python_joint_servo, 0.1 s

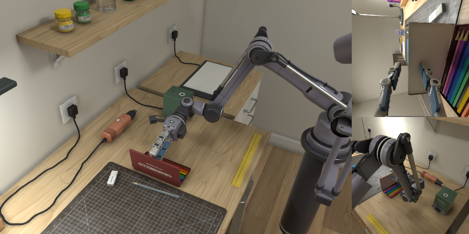R joints -8 63 156 75 83 2, 489 300 106, -1 97 -26, 0 -26 -97, 44. Camera 73 1006 888, 35 -71 -60, -88 -47 3
arm.servo_j([-0.143, 1.106, 2.720, 1.308, 1.443, 0.038])
arm.gripper.move(0.044)

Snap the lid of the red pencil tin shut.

arm.servo_j([-0.202, 0.962, 2.612, 1.040, 1.405, 0.097])
arm.gripper.move(0.050)
